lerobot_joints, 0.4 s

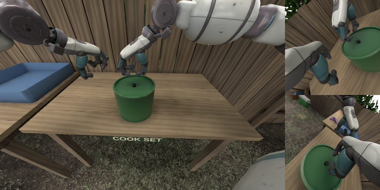R joints -21 115 72 120 110 -57 -8, 636 -194 225, 4 -3 -100, 50 87 0, 11, tips 24 36 133, 26 81 135, 9 54 92. L joints 132 39 -79 112 80 -59 14, 728 -47 236, 23 -7 -97, -47 87 -17, 31, tips 24 -23 136, 24 -94 137, 9 -54 93. Torso joints 280. Base. Head -28 39. Camera 253 -40 440, 68 -36 -63, -47 -88 0
{"right_j1.pos": -20.9, "right_j2.pos": 114.7, "right_j3.pos": 72.4, "right_j4.pos": 120.2, "right_j5.pos": 110.0, "right_j6.pos": -57.3, "right_j7.pos": -8.3, "right_grip.pos": 9, "right_thumb_x.pos": 24.5, "right_thumb_y.pos": 35.7, "right_thumb_z.pos": 133.4, "right_index_x.pos": 25.8, "right_index_y.pos": 80.7, "right_index_z.pos": 135.3, "right_middle_x.pos": 8.7, "right_middle_y.pos": 54.0, "right_middle_z.pos": 92.5, "left_j1.pos": 132.1, "left_j2.pos": 38.8, "left_j3.pos": -78.5, "left_j4.pos": 111.7, "left_j5.pos": 79.7, "left_j6.pos": -58.6, "left_j7.pos": 13.9, "left_grip.pos": 26, "left_thumb_x.pos": 23.9, "left_thumb_y.pos": -22.8, "left_thumb_z.pos": 136.0, "left_index_x.pos": 23.9, "left_index_y.pos": -93.9, "left_index_z.pos": 137.4, "left_middle_x.pos": 8.6, "left_middle_y.pos": -53.8, "left_middle_z.pos": 92.5, "t1.pos": 280.1, "forward.pos": 0.0, "left.pos": 0.0, "turn_left.pos": 0.0, "pan.pos": -28.0, "tilt.pos": 39.2}

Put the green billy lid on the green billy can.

{"right_j1.pos": -16.1, "right_j2.pos": 109.6, "right_j3.pos": 72.6, "right_j4.pos": 127.4, "right_j5.pos": 110.9, "right_j6.pos": -60.0, "right_j7.pos": -4.8, "right_grip.pos": 25, "right_thumb_x.pos": 23.4, "right_thumb_y.pos": 21.5, "right_thumb_z.pos": 137.4, "right_index_x.pos": 23.6, "right_index_y.pos": 94.3, "right_index_z.pos": 139.4, "right_middle_x.pos": 8.7, "right_middle_y.pos": 53.9, "right_middle_z.pos": 92.1, "left_j1.pos": 132.1, "left_j2.pos": 38.7, "left_j3.pos": -78.5, "left_j4.pos": 111.7, "left_j5.pos": 79.7, "left_j6.pos": -58.6, "left_j7.pos": 13.9, "left_grip.pos": 26, "left_thumb_x.pos": 24.2, "left_thumb_y.pos": -22.8, "left_thumb_z.pos": 135.7, "left_index_x.pos": 23.9, "left_index_y.pos": -94.0, "left_index_z.pos": 137.4, "left_middle_x.pos": 8.6, "left_middle_y.pos": -53.8, "left_middle_z.pos": 92.6, "t1.pos": 280.1, "forward.pos": -0.2, "left.pos": -0.1, "turn_left.pos": 0.0, "pan.pos": -28.0, "tilt.pos": 39.2}
